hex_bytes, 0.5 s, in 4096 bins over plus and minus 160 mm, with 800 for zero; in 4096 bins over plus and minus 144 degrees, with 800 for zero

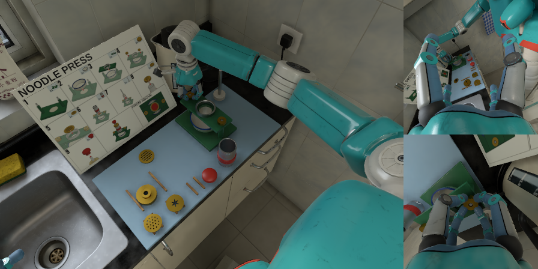R -49 659 596, 1 100 0, 60 0 80, 20, tips 0 -16 123, 16 0 123, 0 17 123, -17 0 123. L -253 430 22, 79 14 59, 60 -34 -73, 126, tips 0 73 123, 73 0 123, 0 -73 123, -73 0 123. Base. Camera 771, -1 83 55, 100 1 0

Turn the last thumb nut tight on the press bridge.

8007FA7D5800800800C9680074C8398EC8008588008DD856722800857800800800800800800000800800800800800800800800800800800800800800800
